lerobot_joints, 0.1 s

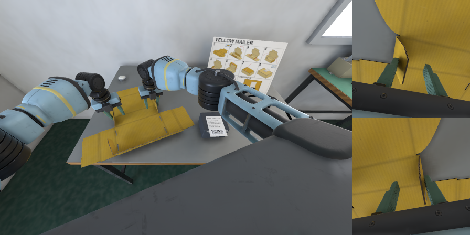R joints 104 2 -93 36 92 -78 31, 650 -69 55, 0 9 -100, 4 -99 -9, 50. L joints 104 13 -90 49 88 -79 38, 643 121 58, 1 -9 -100, 3 -100 9, 50. Torso joints 435. Base. Head -21 52. Camera 168 -27 538, 57 -22 -79, -36 -93 0
{"right_j1.pos": 104.2, "right_j2.pos": 1.8, "right_j3.pos": -93.2, "right_j4.pos": 35.5, "right_j5.pos": 92.0, "right_j6.pos": -77.9, "right_j7.pos": 30.8, "right_grip.pos": 45, "left_j1.pos": 103.5, "left_j2.pos": 12.9, "left_j3.pos": -90.5, "left_j4.pos": 49.4, "left_j5.pos": 88.2, "left_j6.pos": -78.5, "left_j7.pos": 38.3, "left_grip.pos": 46, "t1.pos": 435.1, "forward.pos": 0.0, "left.pos": 0.0, "turn_left.pos": 0.0, "pan.pos": -21.3, "tilt.pos": 52.3}

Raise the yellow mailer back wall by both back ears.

{"right_j1.pos": 103.3, "right_j2.pos": -0.6, "right_j3.pos": -94.8, "right_j4.pos": 28.2, "right_j5.pos": 89.5, "right_j6.pos": -78.8, "right_j7.pos": 26.6, "right_grip.pos": 27, "left_j1.pos": 102.8, "left_j2.pos": 8.3, "left_j3.pos": -91.5, "left_j4.pos": 36.7, "left_j5.pos": 88.0, "left_j6.pos": -83.0, "left_j7.pos": 30.3, "left_grip.pos": 17, "t1.pos": 435.0, "forward.pos": 0.0, "left.pos": 0.0, "turn_left.pos": 0.0, "pan.pos": -21.3, "tilt.pos": 52.3}
